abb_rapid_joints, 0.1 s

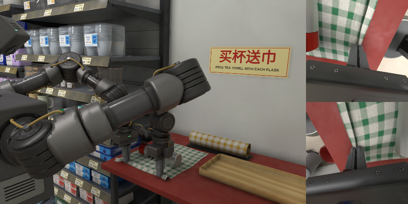R joints 117 31 -125 109 -62 15 74, 510 -247 14, 0 2 -100, 100 2 0, 2. L joints 116 -12 -123 84 -50 28 -79, 508 -67 14, 0 -6 -100, -100 -2 0, 3. Torso joints 568. Base. Camera -159 -772 466, 75 63 -20, 65 -76 1
T_ROB_R: MoveAbsJ [116.6,30.8,-125.0,108.7,-62.2,15.5,73.7], vmax, fine, tool0;
T_ROB_R: g_MoveTo 2.3;
T_ROB_L: MoveAbsJ [115.7,-12.3,-123.2,83.9,-49.5,28.2,-78.7], vmax, fine, tool0;
T_ROB_L: g_MoveTo 2.6;
Set_torso [567.8];
Set_base [0.0,0.0,0.0];

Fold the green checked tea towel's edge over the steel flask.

T_ROB_R: MoveAbsJ [116.4,30.7,-125.1,108.0,-62.2,15.6,73.1], vmax, fine, tool0;
T_ROB_R: g_MoveTo 1.4;
T_ROB_L: MoveAbsJ [115.5,-12.5,-123.5,83.2,-49.5,28.4,-79.1], vmax, fine, tool0;
T_ROB_L: g_MoveTo 0.7;
